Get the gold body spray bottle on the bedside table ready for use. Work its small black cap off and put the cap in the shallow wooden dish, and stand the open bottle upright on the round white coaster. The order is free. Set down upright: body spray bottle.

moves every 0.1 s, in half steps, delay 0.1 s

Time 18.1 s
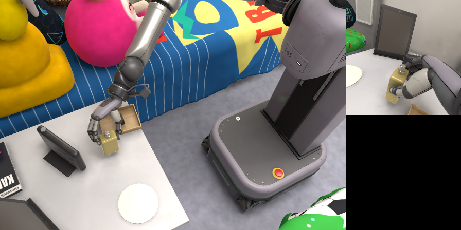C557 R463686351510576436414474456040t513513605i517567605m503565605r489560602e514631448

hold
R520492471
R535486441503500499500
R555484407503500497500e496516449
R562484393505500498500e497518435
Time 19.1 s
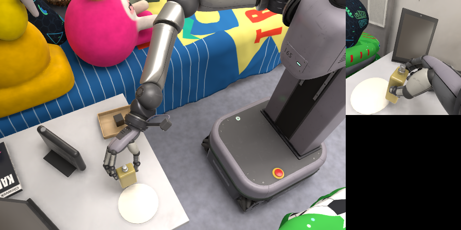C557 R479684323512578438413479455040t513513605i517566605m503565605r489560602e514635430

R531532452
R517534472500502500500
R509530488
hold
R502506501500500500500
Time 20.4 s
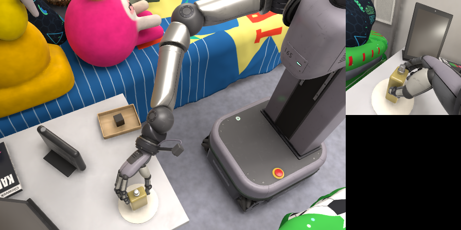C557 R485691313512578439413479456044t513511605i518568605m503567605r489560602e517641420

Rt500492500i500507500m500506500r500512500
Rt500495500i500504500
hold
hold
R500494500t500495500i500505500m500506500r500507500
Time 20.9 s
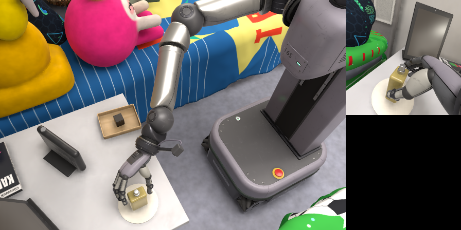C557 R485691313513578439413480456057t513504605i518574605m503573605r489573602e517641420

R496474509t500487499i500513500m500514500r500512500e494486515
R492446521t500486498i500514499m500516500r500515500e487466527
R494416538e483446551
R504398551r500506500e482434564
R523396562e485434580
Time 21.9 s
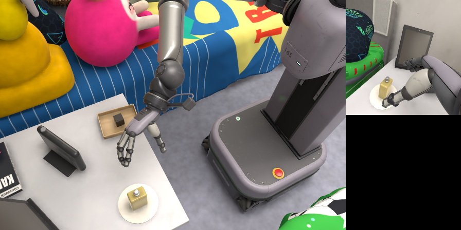C557 R491664330512578439413479456081t513489603i518588605m503590606r489590602e514624441

hold
hold
hold
hold
hold
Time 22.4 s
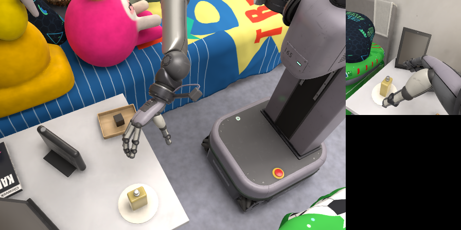C557 R494662332512578439413479456081t513489603i518588605m503590606r489590602e514623444

hold
hold
hold
hold
hold
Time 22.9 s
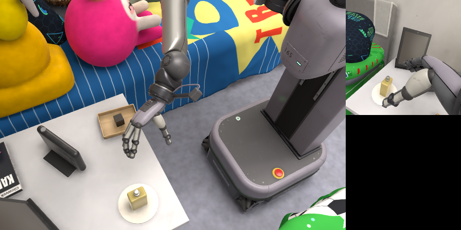C557 R494662332513578439413479456081t513489603i518588605m503590606r489590602e514623444

done
